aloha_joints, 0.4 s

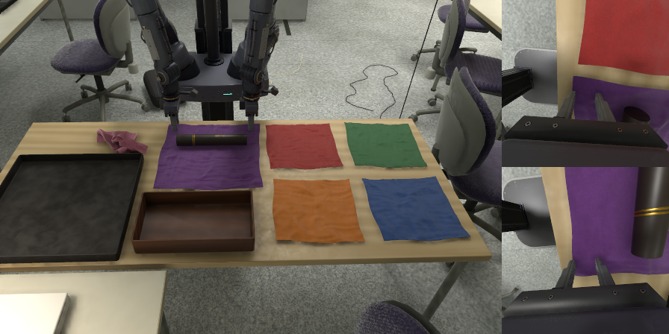R joints -22 42 -14 134 -48 13 -32, 308 -146 21, 0 1 -100, 100 -1 0, 38. L joints -27 43 -21 133 -29 11 -51, 313 150 21, 0 0 -100, 100 0 0, 37. Torso joints 472. Base. Camera 1567 88 927, -74 4 -67, 4 100 1
[-0.464, 0.745, -0.366, 2.323, -0.498, 0.198, -0.897, 0.34, -0.381, 0.727, -0.252, 2.339, -0.833, 0.234, -0.553, 0.34, 0.472, 0.000, 0.000, 0.000]

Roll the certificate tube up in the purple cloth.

[-0.461, 0.793, -0.375, 2.314, -0.502, 0.156, -0.890, 0.34, -0.397, 0.777, -0.287, 2.328, -0.852, 0.185, -0.533, 0.34, 0.472, 0.000, 0.000, 0.000]
